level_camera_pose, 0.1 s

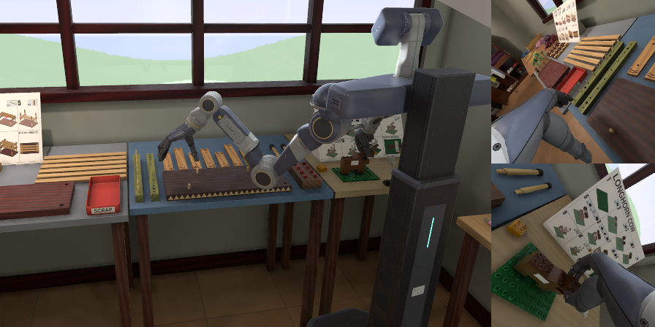R 508 703 1799, 32 94 8, -21 -1 98, 26, tips 15 27 124, 23 68 125, 6 68 125, -10 43 56, -22 42 51. L -211 637 1531, 0 100 0, 99 0 -13, 96, tips 15 12 123, 21 -106 124, 4 -106 125, -13 -107 122, -28 -104 102. Base. Camera 804, 1 39 92, 100 -3 0
R627676700532594508479499598026t500500500i500500500m500500500r500500500l500500500 L447659633500600500599500487096t500500500i500500500m500500500r500500500l500500500 B500500500

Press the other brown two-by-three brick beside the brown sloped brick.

R627676700533594509478499598011t502525491i499487497m500488496r500499500
